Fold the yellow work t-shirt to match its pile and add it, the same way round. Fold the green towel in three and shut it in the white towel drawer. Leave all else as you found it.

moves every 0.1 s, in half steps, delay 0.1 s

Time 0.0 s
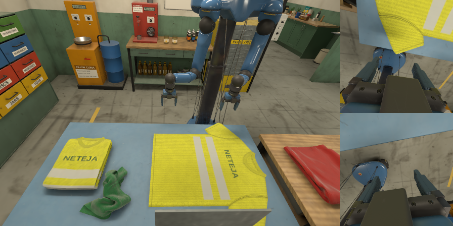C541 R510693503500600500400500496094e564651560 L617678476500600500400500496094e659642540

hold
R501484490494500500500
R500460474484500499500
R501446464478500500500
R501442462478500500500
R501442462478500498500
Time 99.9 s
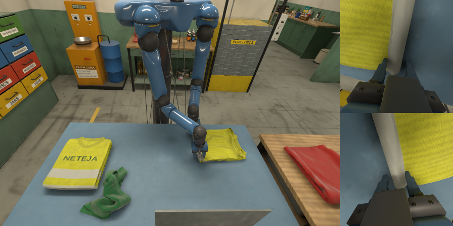C541 R561721402514599500599486503048e498654460 L557721452514599500401514496048e564658530

L502504500
R500504502502500502500
R500504502502500502493 L500504500502500502493
R500506500 L502504500
R502504500500500502486 L504502500500500500486
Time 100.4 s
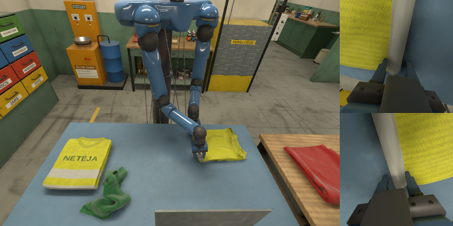C541 R561721402514599500599486503047e498653459 L557721452514599501401514497049e564658530

R502504502 L506502500
R502506502500500502490 L506504500500500502479
R502506502500500500490 L504504500500500502500
R502506502502500502492 L504504502500500502490
R504506500 L504504502500500500490
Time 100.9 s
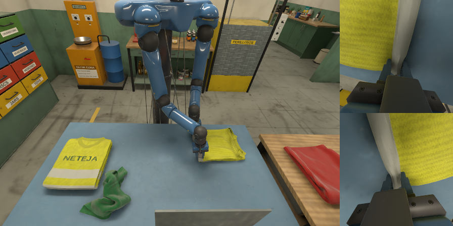C541 R562721402515599500599485503020e498653459 L559721452514599500401514496022e564658530

R504508502500500502491 L504506502500500500490
R504506502 L506506501
R502508502502500502495 L506508501502500502495
R502506502 L506506501
R502508500 L506506501502500500495
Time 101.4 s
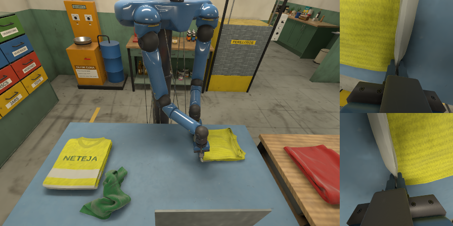C541 R563721402514599500599486503008e500653458 L560721452514599500401514496011e564658530

R504508500 L508508501500500500495
R504506502 L508506501500500500495
R504506502 L506506503500500500495
R504506500
L504506502
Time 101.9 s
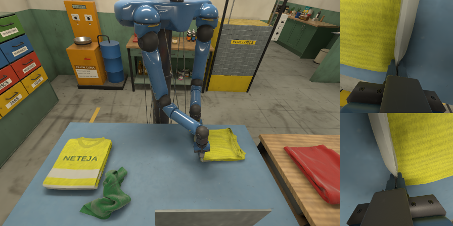C541 R564721402514599501599486503008e500653458 L560720452514599500401514496009e564658531

hold
hold
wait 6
R504490500496500498500 L506492500498500500500
R506474498492502499500 L508476499494502500500
R508466497492502499500 L508468499492502499500
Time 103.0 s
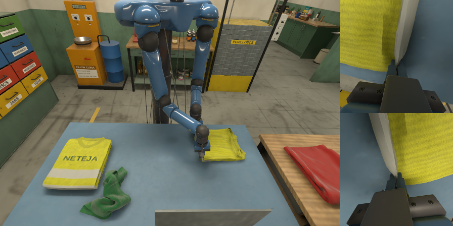C541 R564718402514599498599486503007e500653459 L561718452514599498401514497008e565658532

R506464498492502499500 L508464497492502499500
R504462498492502499500 L508462497492502499500
R504462496492502499500 L506462498492502499500
R504464496492502499500 L506464496492502499500
R504464496492502499500 L508464495492502499500
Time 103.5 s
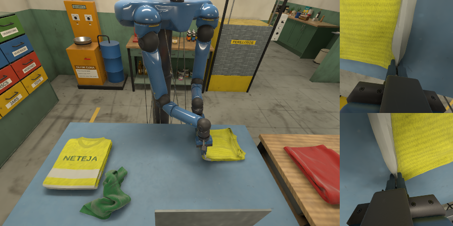C541 R566709401515598490599485502007e499654461 L563709451515598490401515497008e565659535

R503464494492502499500 L510464495494502497500
R503462494492502499500 L510464495494502497500
R504462496492502499500 L508462495492502499500
R502462496492502499500 L508462495492502499500
R501462494492502499500 L508462495492504499500
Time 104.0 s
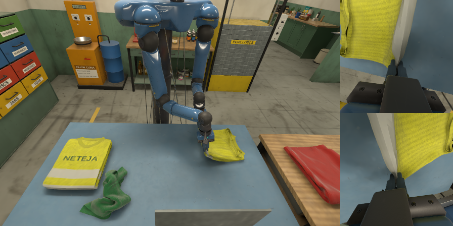C541 R567698400516597482599484502007e498654463 L566698450516597483401516498008e565659537

R501462494492502499500 L508462495492504499500
R501462494492502499500 L510462495492502499500
R501462494490502497500 L509462493492502497500
R501462494492504495500 L511460493492504495500
R501460492491508491500 L511460493491506491500
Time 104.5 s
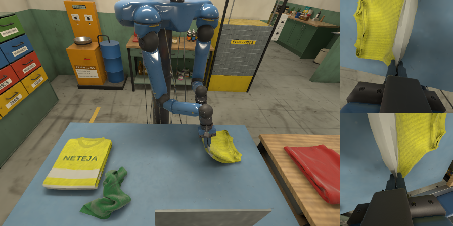C541 R567687398518595474598481501007e498654463 L568688448517595475402518500008e566659538

R501458488491508489500 L511458491491508489500
R501458488491508489500 L513458489491508487500
R501458486491508489500 L513458487491506487500
R501458484491508489500 L513456487491506489500
R501456484491506489500 L515456487493508489500
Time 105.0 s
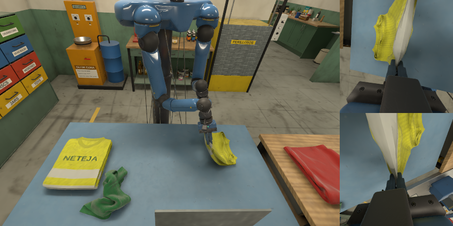C541 R568676395526590465596471496007e497655464 L572676445525590465404528504008e565659537

R501456484491506489500 L515458485493508489500
R501456484491508489500 L515456485491508487500
R499456484491508489500 L515456483491508487500
R499456484491508489500 L515456483491508489500
R499458484491508489500 L515456485491506489500
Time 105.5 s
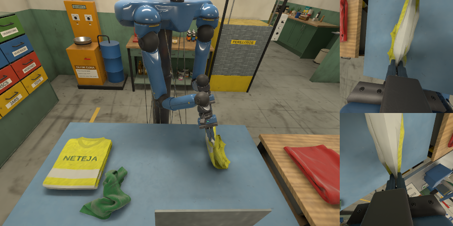C541 R568664391532584456592461492007e497655463 L576664440532584456408539509008e565658533

R499458484489508489500 L515456485491506489500
R499458486489508489500 L515456483491508489500
R497458488491508489500 L515458485491508487500
R497460490491506489500 L515460485491508487500
R497462492491506489500 L515460485491508489500
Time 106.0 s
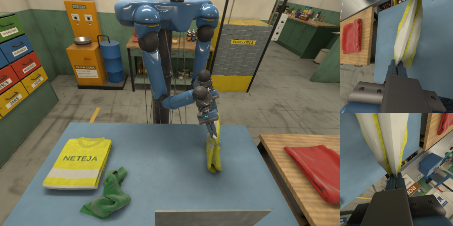C541 R567651387538575446585449490007e498654462 L581651435538576446415551511008e565658528

R498462494491508489500 L515460487491506489500
R498462496495508486500 L513462489495506486500
R498464500501506486500 L513464491501506484500
R498466500503506486500 L513464489503506484500
R498466498503506484500 L513464489503506484500
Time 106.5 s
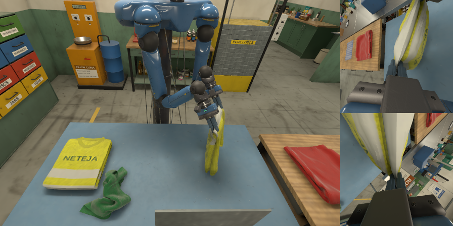C541 R567642386543569442578440486007e498654462 L584642432543570442421560514008e564657524

R498466498503506484500 L513466491503506484500
R496464500503506484500 L513466491503506484500
R496464502503506484500 L513464491503506482500
R496466502503506486500 L513466491503506484500
R496468500503506486500 L513466489503506484500
